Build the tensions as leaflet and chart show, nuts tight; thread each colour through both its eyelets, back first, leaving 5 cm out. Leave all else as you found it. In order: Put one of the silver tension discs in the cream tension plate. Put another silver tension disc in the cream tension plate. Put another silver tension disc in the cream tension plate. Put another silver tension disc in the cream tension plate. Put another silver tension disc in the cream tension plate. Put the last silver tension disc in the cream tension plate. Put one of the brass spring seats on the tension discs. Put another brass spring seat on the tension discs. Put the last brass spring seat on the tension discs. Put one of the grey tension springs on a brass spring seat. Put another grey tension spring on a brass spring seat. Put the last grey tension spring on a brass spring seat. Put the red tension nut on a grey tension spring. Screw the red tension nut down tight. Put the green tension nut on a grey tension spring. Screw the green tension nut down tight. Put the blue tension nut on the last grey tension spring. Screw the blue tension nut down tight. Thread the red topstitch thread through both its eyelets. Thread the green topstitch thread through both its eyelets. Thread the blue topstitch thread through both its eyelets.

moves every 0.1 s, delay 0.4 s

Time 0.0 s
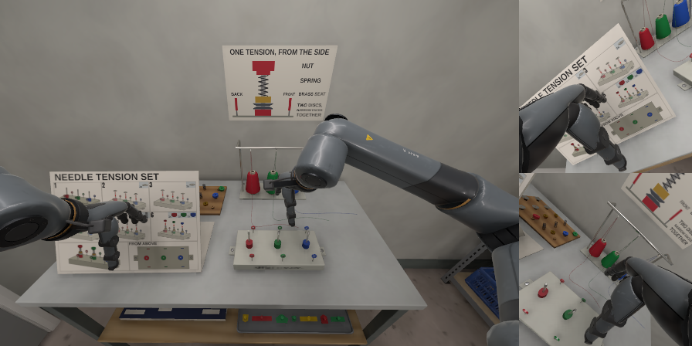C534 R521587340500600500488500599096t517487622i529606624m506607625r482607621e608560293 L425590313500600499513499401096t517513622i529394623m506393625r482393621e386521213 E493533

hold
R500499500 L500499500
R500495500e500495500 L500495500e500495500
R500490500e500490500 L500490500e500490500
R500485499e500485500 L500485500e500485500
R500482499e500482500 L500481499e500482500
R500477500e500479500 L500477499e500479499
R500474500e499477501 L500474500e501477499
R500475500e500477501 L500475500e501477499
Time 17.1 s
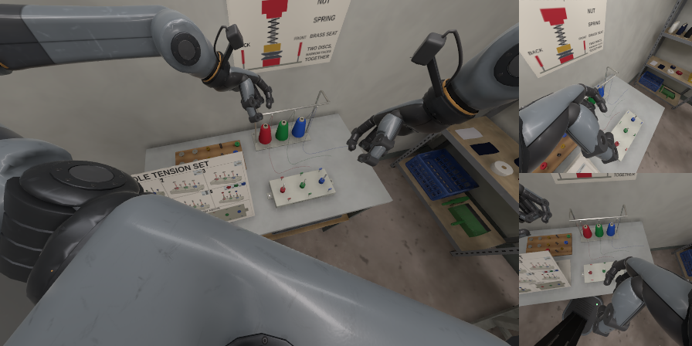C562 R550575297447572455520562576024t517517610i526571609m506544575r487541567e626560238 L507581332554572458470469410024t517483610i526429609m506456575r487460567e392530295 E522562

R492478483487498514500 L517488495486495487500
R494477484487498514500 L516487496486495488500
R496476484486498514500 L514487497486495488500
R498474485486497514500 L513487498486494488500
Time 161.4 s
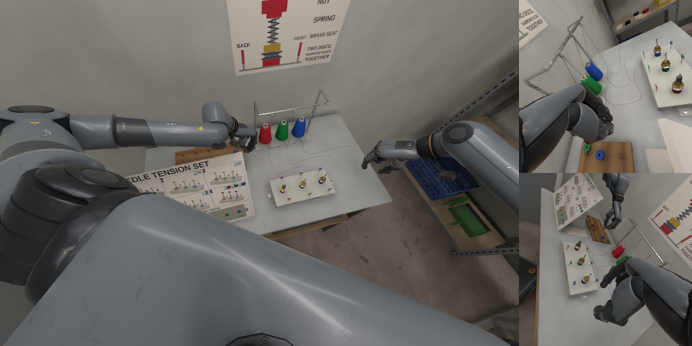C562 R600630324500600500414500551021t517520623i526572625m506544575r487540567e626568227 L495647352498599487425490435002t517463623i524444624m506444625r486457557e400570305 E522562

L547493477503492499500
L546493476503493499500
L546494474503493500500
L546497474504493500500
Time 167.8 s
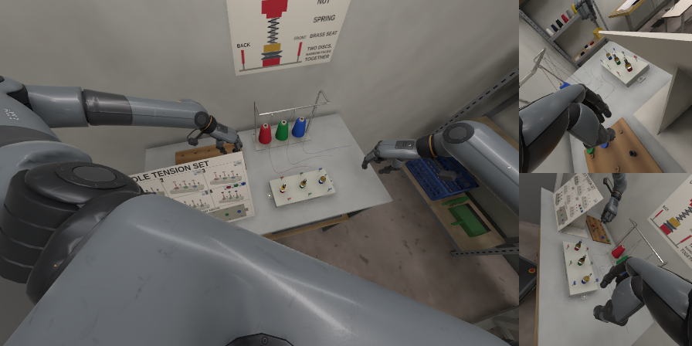C562 R600630324500600500414500551021t517520623i526572625m506544575r487540567e626568227 L466651353495600498400495493020t516472624i525435624m506435624r487460566e394550303 E522562

L500512500
Le502499503
L500500499
hold
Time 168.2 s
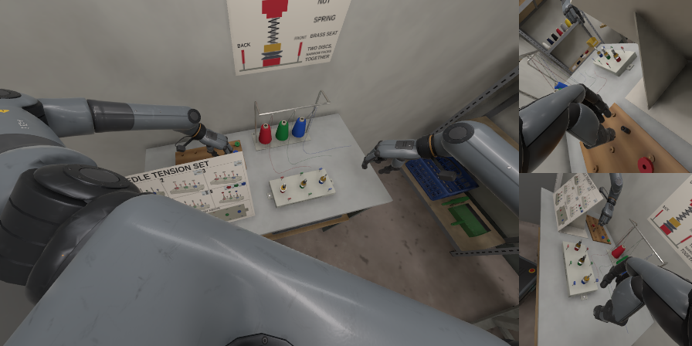C562 R600630324500600500414500551021t517520623i526572625m506544575r487540567e626568227 L460663354500600502400500502020t516472624i525435624m506435624r487460566e395558303 E522562

L500502499
L499509496499500500500
L498517493
L498520493499499500500
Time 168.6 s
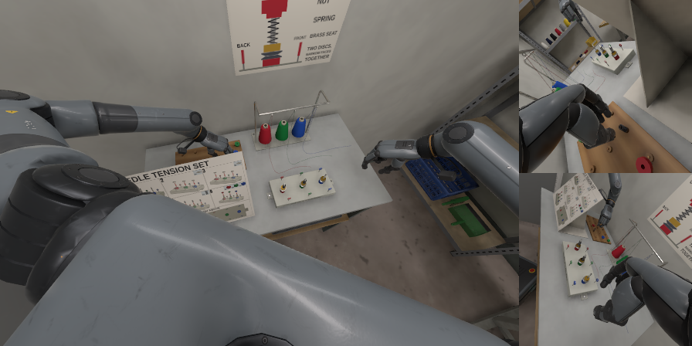C562 R600630324500600500414500551021t517520623i526572625m506544575r487540567e626568227 L460664354500600502400500502020t516472624i525435624m506435624r487460566e396558304 E522562

L499519496499499500500
L500516498
L500512499
L500506500
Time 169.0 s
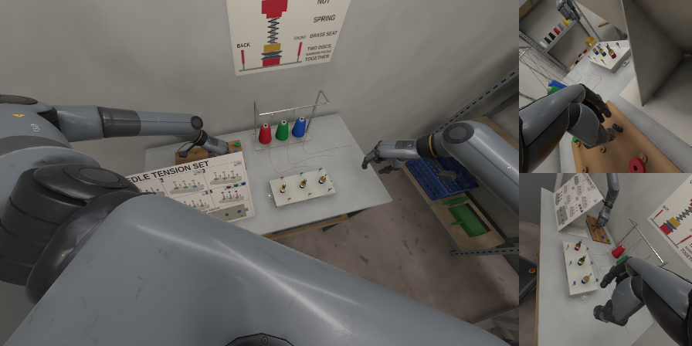C562 R600630324500600500414500551021t517520623i526572625m506544575r487540567e626568227 L459670352500600501400500501020t516472624i525435624m506435624r487460566e396561304 E522562

hold
L500500500
Lt500497500i500502500m500502500
Lt500495500i500504500m500504500
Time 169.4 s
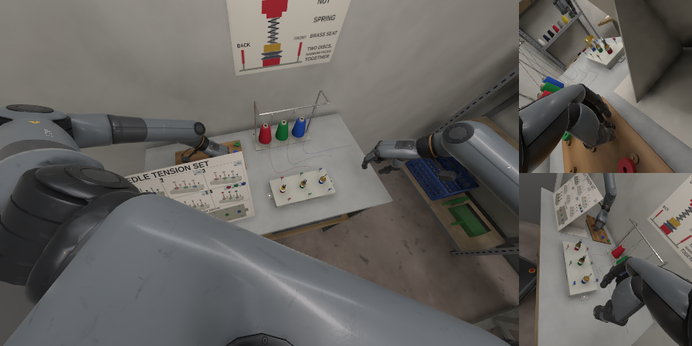C562 R600630324500600500414500551021t517520623i526572625m506544575r487540567e626568227 L459676351500600500400500501020t516472624i525435624m506435624r487460566e398565304 E522562

Lt500495500m500504500
Lt500495500i500504500m500504500
Lt500495500i500504500m500504500
Lt500495500i500504500m500504500
Lt500495500i500504500m500505500
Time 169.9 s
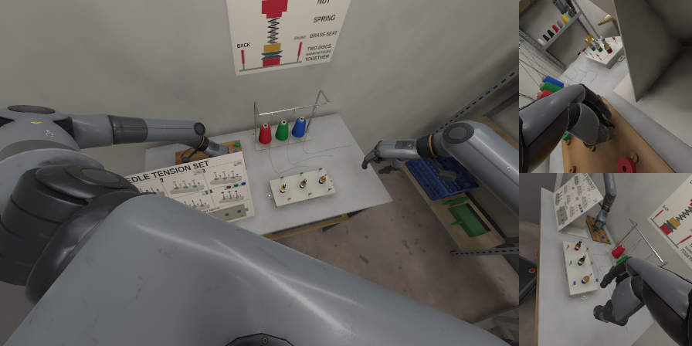C562 R600630324500600500414500551021t517520623i526572625m506544575r487540567e626568227 L459676351500600500400500501013t516468624i525438624m506438624r487460566e398566304 E522562

Lt501500500i500504500m500499500
Lt500498499i500501500m500501499
Lt501494498i500501499m500502499r500500499
Lt501489496i500502498m500505498r500500497
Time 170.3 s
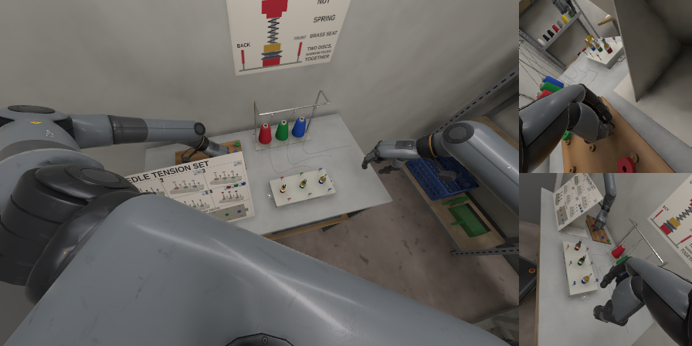C562 R600630324500600500414500551021t517520623i526572625m506544575r487540567e626568227 L459676351500600500400500501005t516464624i525442625m506442625r487460566e398566304 E522562

Lt501491498i500503499m500504499
Lt500493498r500500497
Lm500504498r500500497
Li500504499
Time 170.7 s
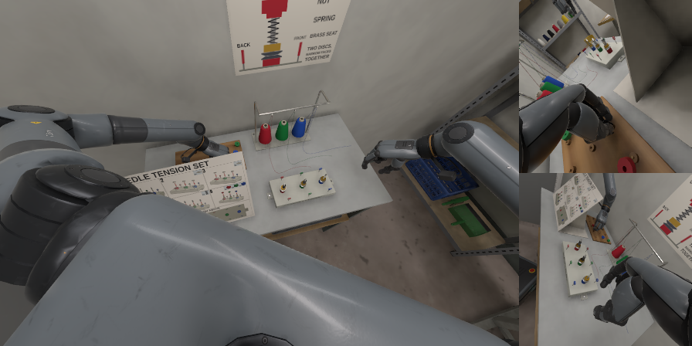C562 R600630324500600500414500551021t517520623i526572625m506544575r487540567e626568227 L459676351500600500400500501004t517462623i524442624m506442625r487460565e398566304 E522562

Lr500500497
Lr500500497
L500499500t501493497
L500492500m500504498r500499498
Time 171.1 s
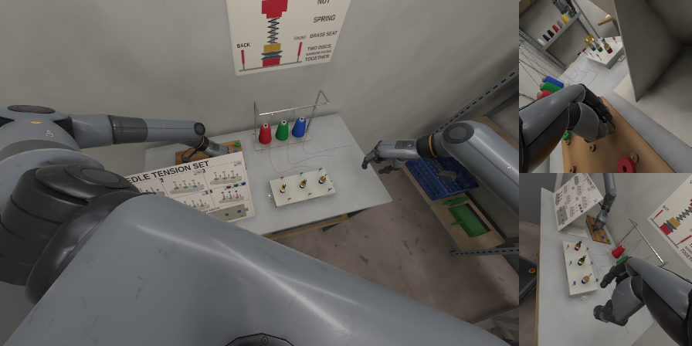C562 R600630324500600500414500551021t517520623i526572625m506544575r487540567e626568227 L459676351500600500400500501003t517462623i524442625m506442624r487460562e398566304 E522562

L501485500t501492497r500499498
L502478500499500501500i500504498
L505473499498500502500t500492498r500499499
L516466498497500504500
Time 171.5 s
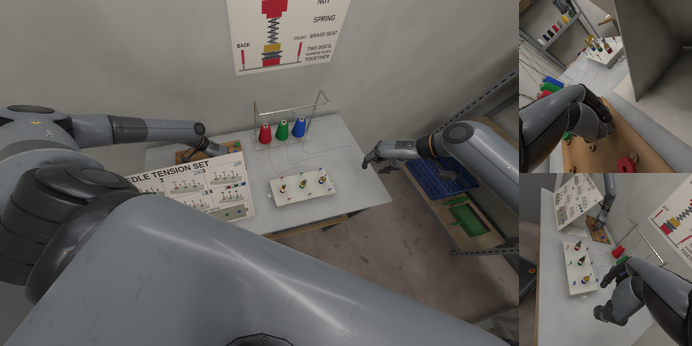C562 R600630324500600500414500551021t517520623i526572625m506544575r487540567e626568227 L459674351500600500400500501003t517462623i524442625m506443624r487460559e397565304 E522562

L528463496496499505500
L539467494495497505500t501491497i500504499m500505498r500499499e508487512
L547475494495495504500e512497515
L551482493496493503500e514503516
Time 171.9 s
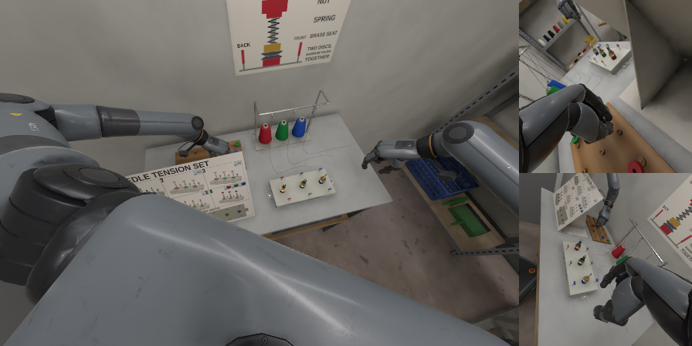C562 R600630324500600500414500551021t517520623i526572625m506544575r487540567e626568227 L463663351497600498400497501003t517462623i524443624m506443624r487458557e396557304 E522562

L551487492496491502500e516509516
L552490492496489501500
L553492491497488501500
L553495490498487501500
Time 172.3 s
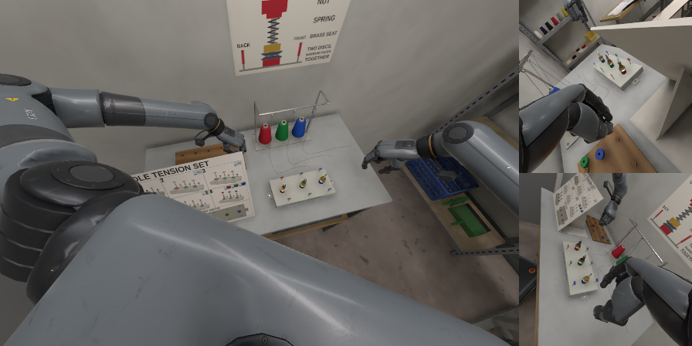C562 R600630324500600500414500551021t517520623i526572625m506544575r487540567e626568227 L481651348490599491401490495002t517461623i524442624m506442624r486457556e400555310 E522562

L552496490498486500500
L552496490499484499500
L552496490500483499500
L551496489501483499500
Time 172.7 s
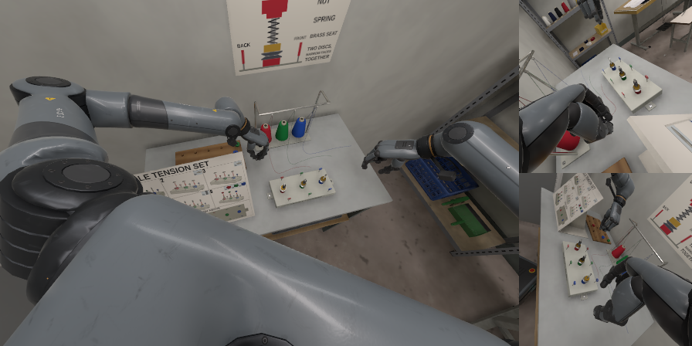C562 R600630324500600500414500551021t517520623i526572625m506544575r487540567e626568227 L504648344490598484403487479002t517461623i524442624m506442624r486457556e409562317 E522562

L551495489502482499500
L552494489502481499500
L551493489503481498500
L550493489505482499500e547523499
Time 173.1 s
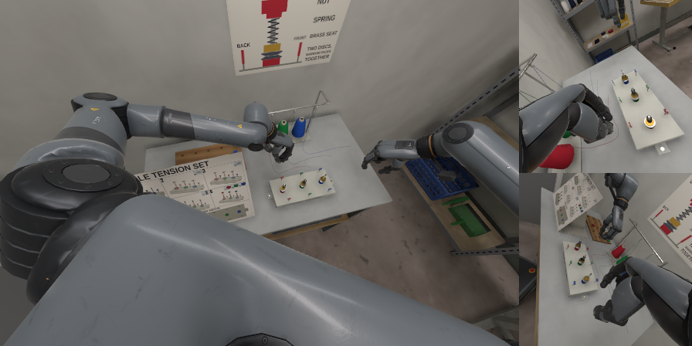C562 R600630324500600500414500551021t517520623i526572625m506544575r487540567e626568227 L527646340495598481411487456002t517461623i524442624m506442624r486457556e422575321 E522562

L549495488506482500500e551519498
L548498488507482500500e555517494
L544504489507483501500e554515490
L533514492508487502500e545512488
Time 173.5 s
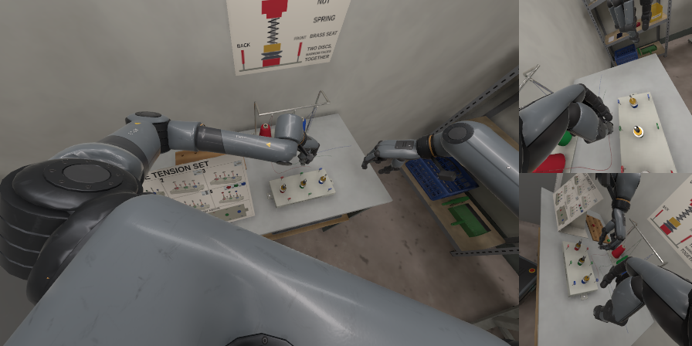C562 R600630324500600500414500551021t517520623i526572625m506544575r487540567e626568227 L550643335500599485426490433002t517461623i524442624m506442624r486457556e440587321 E522562

L520525494507491502500e532511487
L508525498504495501500
L501519500
L498510500
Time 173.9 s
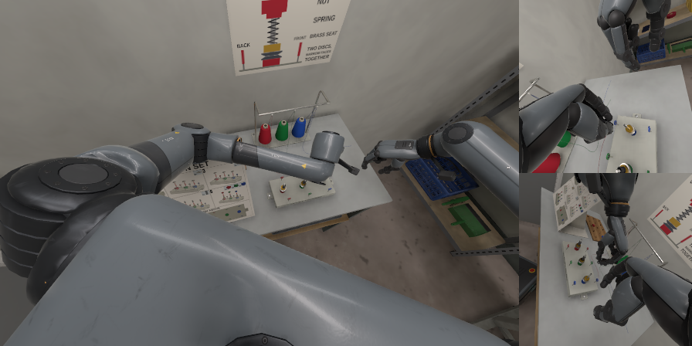C562 R600630324500600500414500551021t517520623i526572625m506544575r487540567e626568227 L568645331501600496444497417002t517461623i524442624m506442624r486457556e463593318 E522562

hold
L500501500
hold
hold
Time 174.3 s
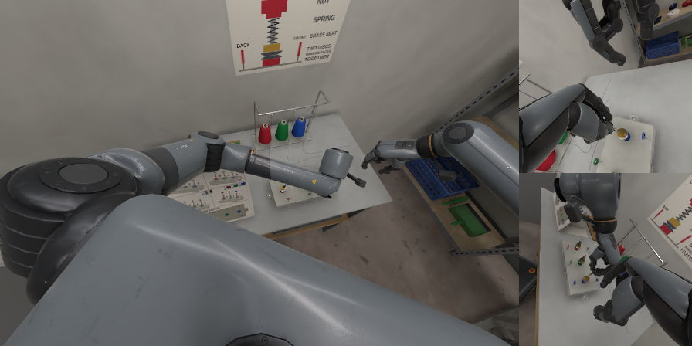C562 R600630324500600500414500551021t517520623i526572625m506544575r487540567e626568227 L571653331500600500448500415002t517461623i524442624m506442624r486457556e467596314 E522562

L499501500
L498502501
L499505501
L500508500
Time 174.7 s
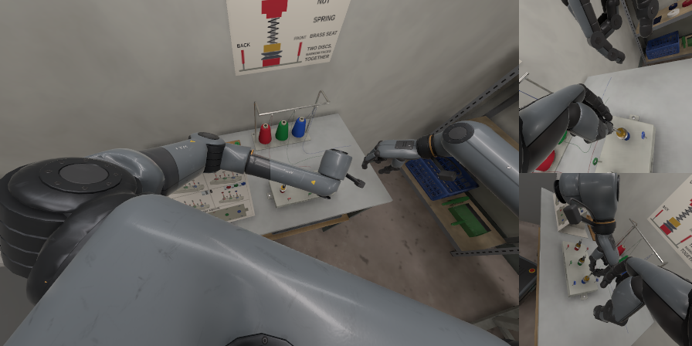C562 R600630324500600500414500551021t517520623i526572625m506544575r487540567e626568227 L571653331500600500448500415002t517461623i524442624m506442624r486457556e467596314 E522562

L500507499
L500505500
L500504500
L500504500
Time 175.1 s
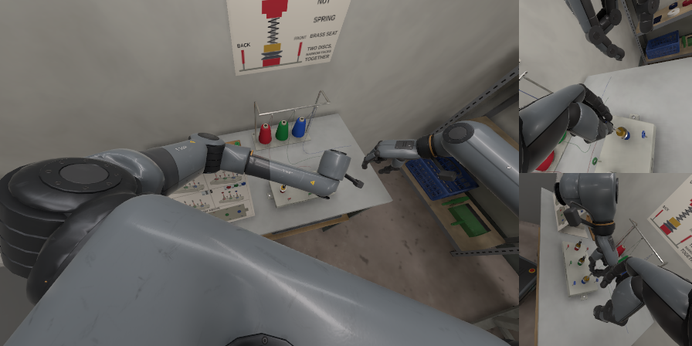C562 R600630324500600500414500551021t517520623i526572625m506544575r487540567e626568227 L571655331500600500448500415002t517461623i524442624m506442624r486457556e467596314 E522562

hold
hold
hold
L500508500
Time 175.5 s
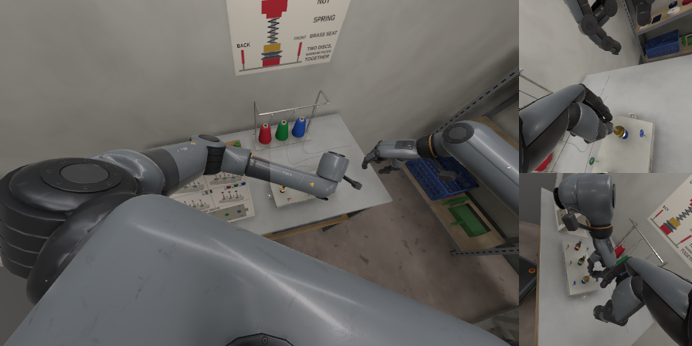C562 R600630324500600500414500551021t517520623i526572625m506544575r487540567e626568227 L570657331500600500448500415002t517461623i524442624m506442624r486457556e467597313 E522562

L500516500
L500517500
L500513500t500494499m500504499
L500507500t500498500i500501500m500501500
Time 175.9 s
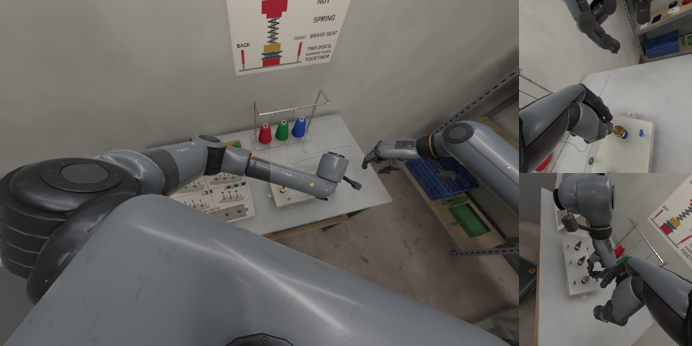C562 R600630324500600500414500551021t517520623i526572625m506544575r487540567e626568227 L570659331500600500448500415002t517462623i524443624m506443624r486457556e467597313 E522562

Lt500501500i500499500m500499500
Li500498500m500499499
Lt500501499i500497500m500498499
Lt500502500i500497500m500497500
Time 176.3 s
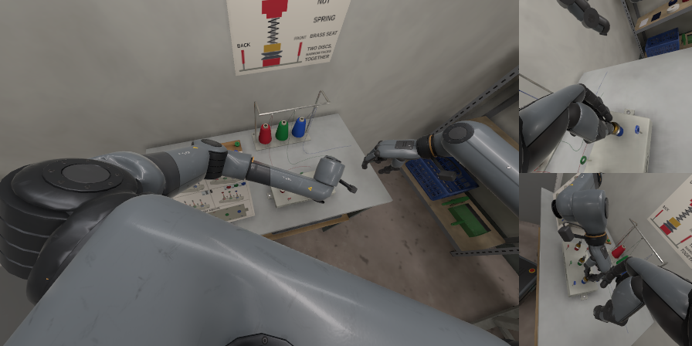C562 R600630324500600500414500551021t517520623i526572625m506544575r487540567e626568227 L570664331500600500448500415003t516463624i524443624m506443625r486457556e468599311 E522562

Lt500505500i500495500m500495500r500501502
Lt500505500i500497500r500501505
Lm500498500r500503506
Li500499500r500502507
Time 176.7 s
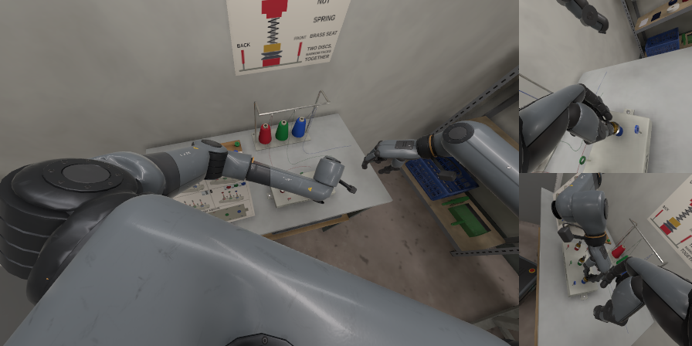C562 R600630324500600500414500551021t517520623i526572625m506544575r487540567e626568227 L570664331500600500448500415008t516464623i525440624m506440624r486457556e468599311 E522562

L499498500t501501500r500501505
L499489500r500500504e500495505
L499479501e498492508
L497470502501501499500e491492510
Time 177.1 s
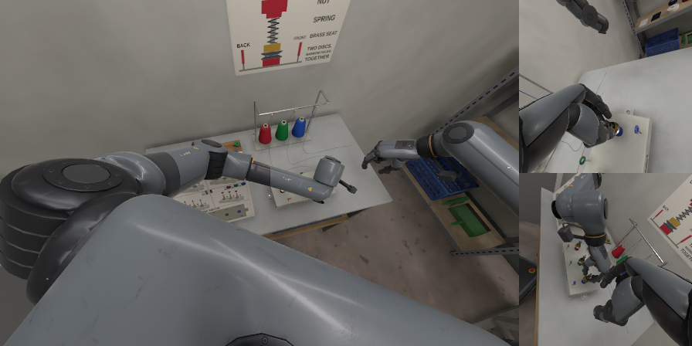C562 R600630324500600500414500551021t517520623i526572625m506544575r487540567e626568227 L570664331500600500448500415016t516469623i525437624m506437624r487460562e468599311 E522562

L493465502501503497500r500500501e482492512
L480462506501506494500e466489514
L467462511501509493500
L457469514502511493500
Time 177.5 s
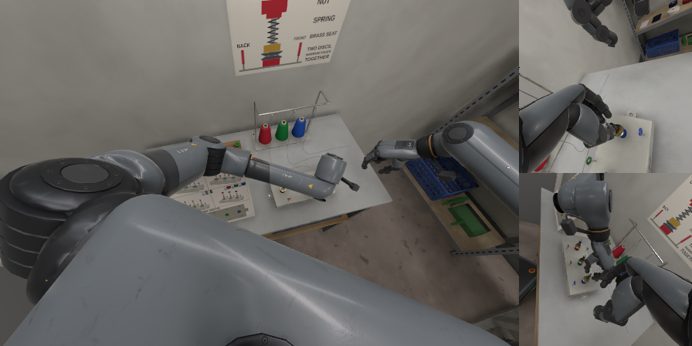C562 R600630324500600500414500551021t517520623i526572625m506544575r487540567e626568227 L570656331501600500447501415016t517469623i525436624m506437624r487460566e466596314 E522562

L452477516502512493500t500504500i500497500m500496500
L449484517502512494500t500509500i501492500m500491500e435475500
L449489517503513496500e438470496
L448493517503514497500e442467491
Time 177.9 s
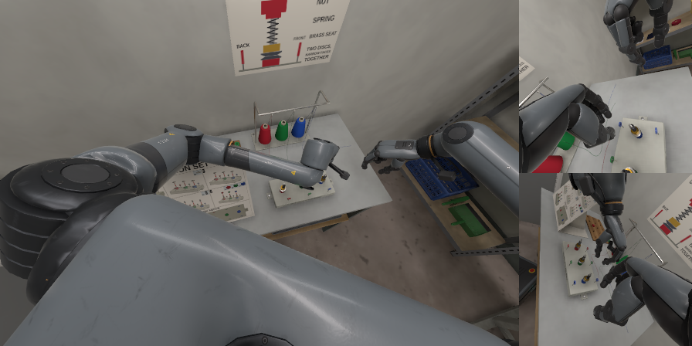C562 R600630324500600500414500551021t517520623i526572625m506544575r487540567e626568227 L558641336511599502438508422016t517469623i525436624m506437624r487460567e446591319 E522562

L447496516503514497500e446462487
L447499514503514498500
L446502514504515500500
L446505512504515501500
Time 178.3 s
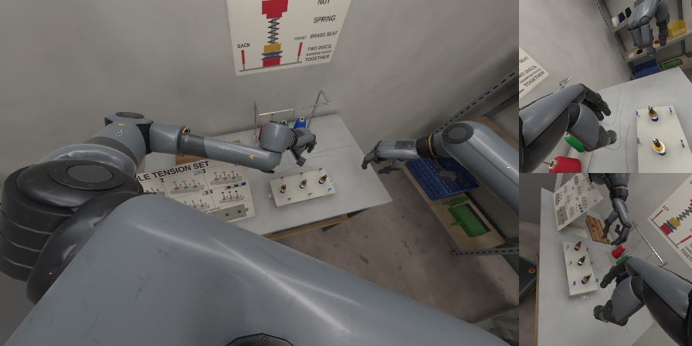C562 R600630324500600500414500551021t517520623i526572625m506544575r487540567e626568227 L536635343519598504425517436033t517478623i526429624m506428624r487460567e419579317 E522562

L446507510504515502500
L448510508503513504500
L447513506502512505500
L447515505502510505500
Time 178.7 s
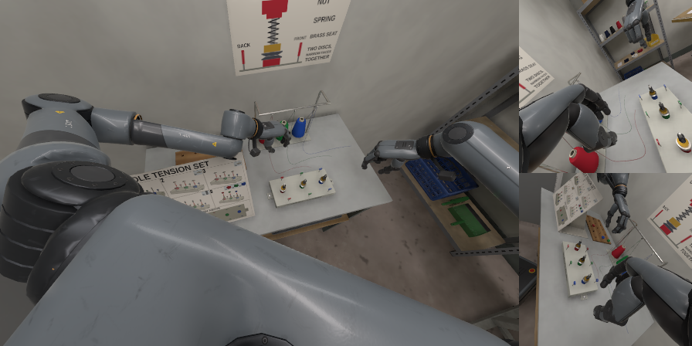C562 R600630324500600500414500551021t517520623i526572625m506544575r487540567e626568227 L513635349521598505413521455034t517478623i526428624m506428624r487460567e402561310 E522562

L448516505502508505500
L448518504501507506500
L448519504500506506500
L449521504499505506500
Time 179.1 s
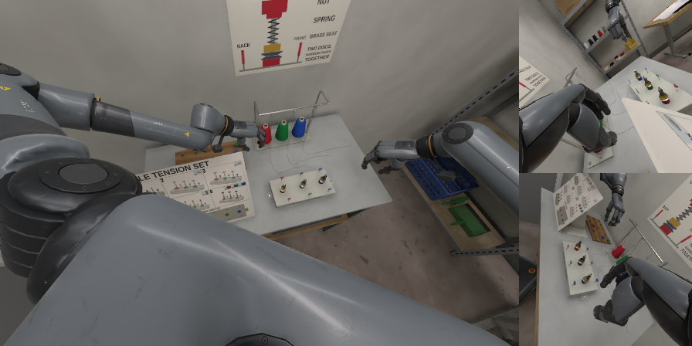C562 R600630324500600500414500551021t517520623i526572625m506544575r487540567e626568227 L490640351517598506405518473034t517478623i526428624m506428624r487460567e398544307 E522562

L450523504499504505500e497503497
L452524504499503505500e496509497
L452527503498502506500e499511501
L461528504497501506500e502514505
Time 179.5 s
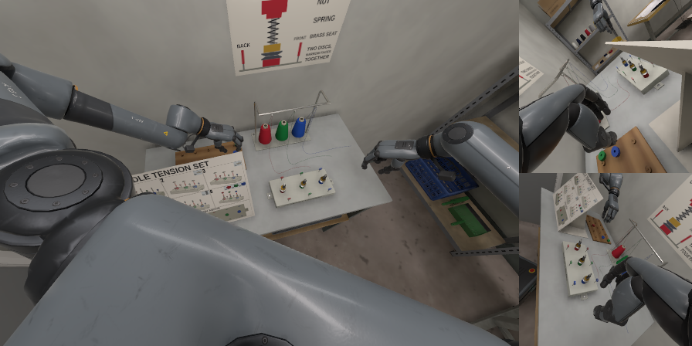C562 R600630324500600500414500551021t517520623i526572625m506544575r487540567e626568227 L467648353510599506402511482034t517478623i526428624m506428624r487460567e398536307 E522562

L470530504497500505500
L484528502
L495522501
L500512500
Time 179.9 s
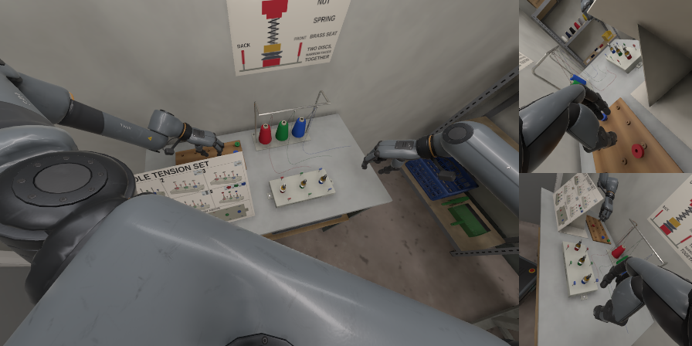C562 R600630324500600500414500551021t517520623i526572625m506544575r487540567e626568227 L447659355502600503401503485034t517478623i526428624m506428624r487460567e398541307 E522562

L500504499
hold
hold
L500508496499499500500
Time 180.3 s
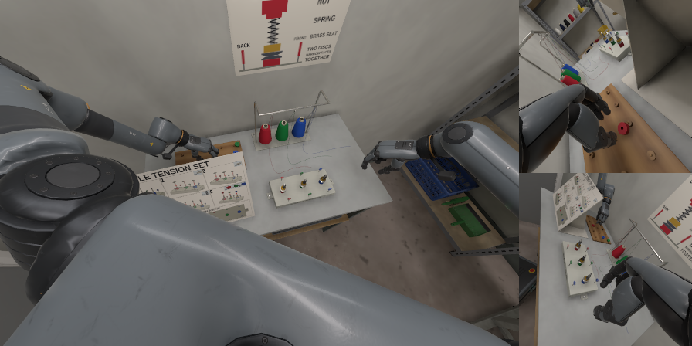C562 R600630324500600500414500551021t517520623i526572625m506544575r487540567e626568227 L442669355500600502401500485034t517478623i526428624m506428624r487460567e400547309 E522562

L500516492
L500520493499499500500
L500519496
L500516498
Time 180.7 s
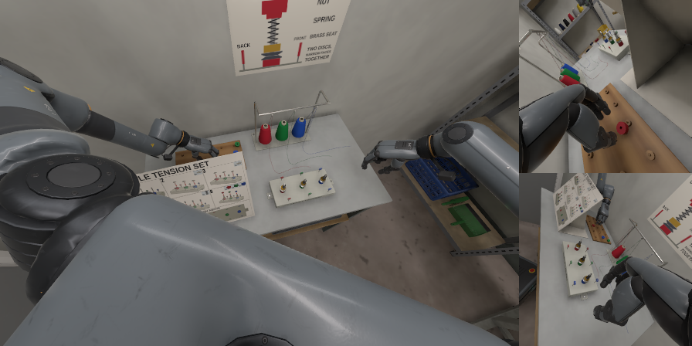C562 R600630324500600500414500551021t517520623i526572625m506544575r487540567e626568227 L442670354500600501401500484034t517478623i526428624m506428624r487460567e400548310 E522562

L501511500
L500505500
L500502499
hold
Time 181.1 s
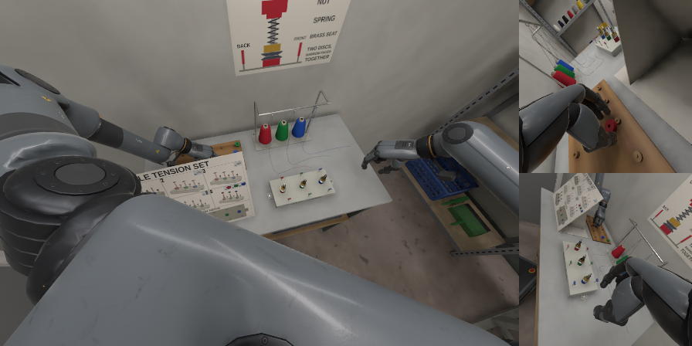C562 R600630324500600500414500551021t517520623i526572625m506544575r487540567e626568227 L443678352500600500401500483034t517478623i526428624m506428624r487460567e401554310 E522562

Lt500497500i500501500m500502500
Lt500495500i500504500m500504500
Lm500504500
Lt500496500i500504500m500504500
Lt500497500i500504500m500504500
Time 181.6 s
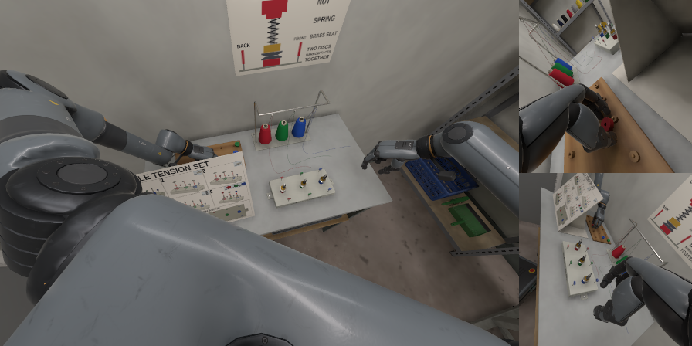C562 R600630324500600500414500551021t517520623i526572625m506544575r487540567e626568227 L442680352500600501401500483034t517478623i526428624m506428624r487460567e401556311 E522562

Lt500497500i500504500m500504500
Lt500497500i500504500m500504500
Lt500502500i500499500m500504500
Lm500505500
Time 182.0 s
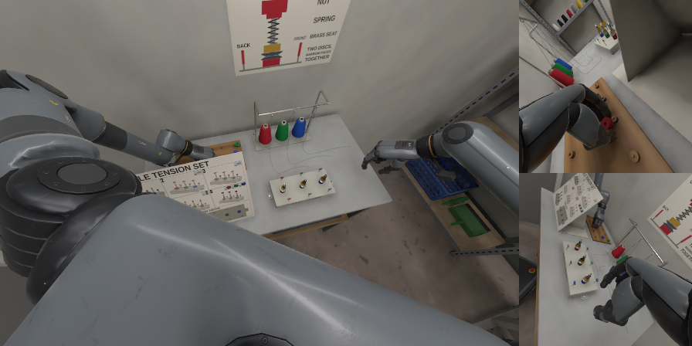C562 R600630324500600500414500551021t517520623i526572625m506544575r487540567e626568227 L442680352500600501401500483024t517473623i525433624m506432624r487460567e401555311 E522562

Lt500496499i500502499m500501499
Lt500489498i500505499m500501499r500500497
Lt500491499i500504500m500499500
Lm500501500r500500497
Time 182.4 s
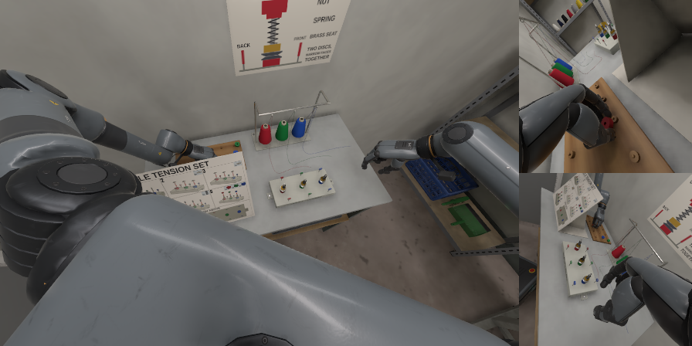C562 R600630324500600500414500551021t517520623i526572625m506544575r487540567e626568227 L443680352500600501401500483021t517473624i525435625m506436625r487460567e401555311 E522562

Lt501494499i500504499m500503499r500500497
Lt501493498i500505499m500504498r500500497
Lr500500497
Lt501490497i499506498m500505498r500500497
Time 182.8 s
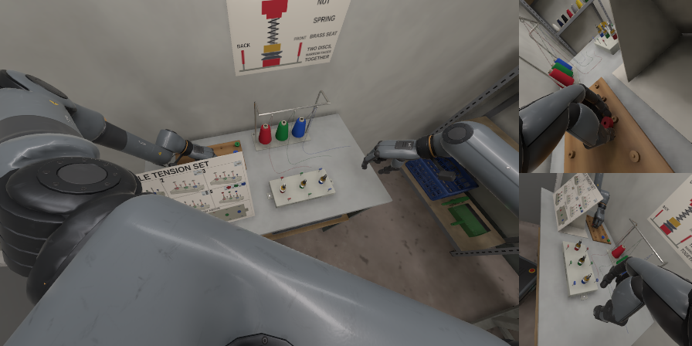C562 R600630324500600500414500551021t517520623i526572625m506544575r487540567e626568227 L442680352500600501401500483019t517471623i525435625m506436625r487460564e401555311 E522562

L500499500
L500492500r500499497
L500484500499500500500t502490498i499506499
L503477501497498499500
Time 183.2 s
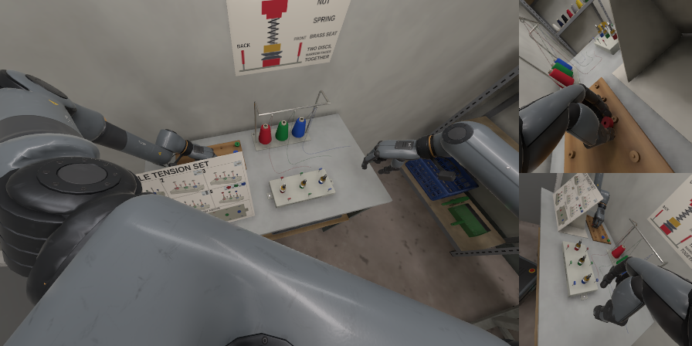C562 R600630324500600500414500551021t517520623i526572625m506544575r487540567e626568227 L442680352500600501401500483018t517471623i525435625m506437624r487460561e401555311 E522562

L508471501495496498500t502489498i499507499m500505499r500499499
L520467503493493497500t501489497
L534465505492491496500t501488497i499508498r500499499
L544468505492490496500t501487496m500506497r500499499
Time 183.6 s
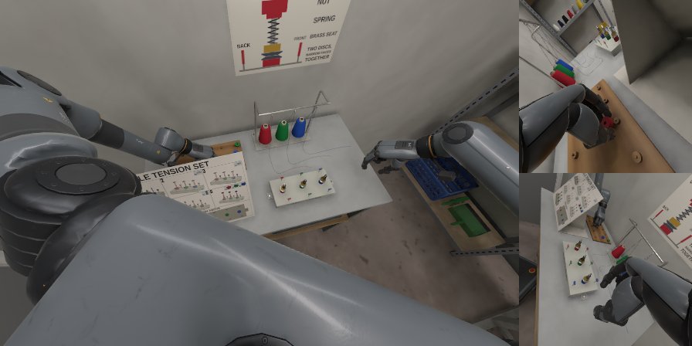C562 R600630324500600500414500551021t517520623i526572625m506544575r487540567e626568227 L443675352500600500401500483018t517470623i525435625m506437624r487459558e400551310 E522562

L548473503493490497500
L551477501494491498500
L551479500495491499500m500505498
L552480497497490500500
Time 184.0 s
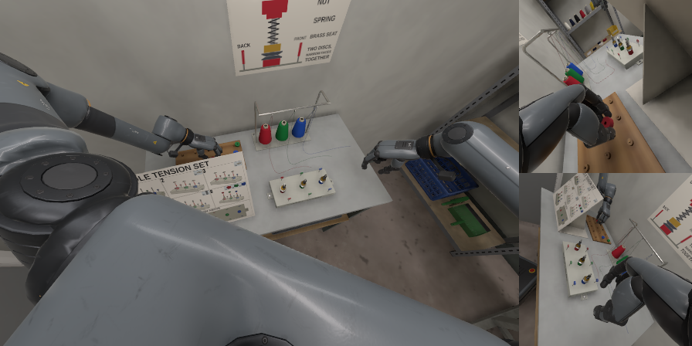C562 R600630324500600500414500551021t517520623i526572625m506544575r487540567e626568227 L454661353506599490404502472017t517470624i525436625m506437625r487458557e401542311 E522562

L552481493498489501500
L552482487500488502500
L551483482501487503500
L548486476502487505500
